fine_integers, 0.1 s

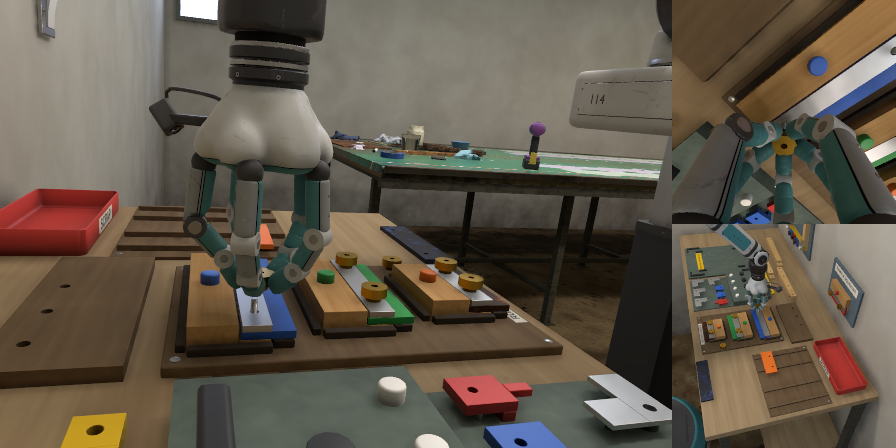R 632 150 57, 0 -1 -100, -100 0 0, 18, tips 0 -17 145, 16 -6 146, 10 14 145, -11 14 146, -16 -5 146. Base. Camera 672 543 195, -24 -94 -23, -97 23 8
63175,15046,5682,22141,-22214,43,1825,0,-1672,14526,1635,-614,14562,1025,1371,14539,-1054,1400,14561,-1642,-523,14560,0,0,0

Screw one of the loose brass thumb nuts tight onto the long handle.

63466,14830,5063,22139,-22233,67,344,0,-589,13944,35,86,13562,62,194,13676,146,200,13661,-42,-223,13660,-9,6,4
